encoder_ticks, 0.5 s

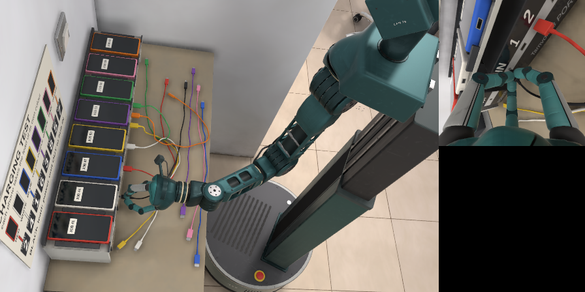R joints -59 3 99 94 37 79, 457 358 65, 78 31 -54, -50 -20 -84, 3, tips 0 -4 147, 11 6 151, -11 6 151. Torso joints 663. Base. Camera 205 733 1228, 7 -49 -87, -89 -41 17
1375,2084,3176,3122,2472,2947,3,0,-4,147,11,6,151,-11,6,151,663,0,0,2048

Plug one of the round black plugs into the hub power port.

1388,2101,3152,3116,2458,2958,0,0,-3,146,-3,-1,143,2,-1,142,663,0,0,2048
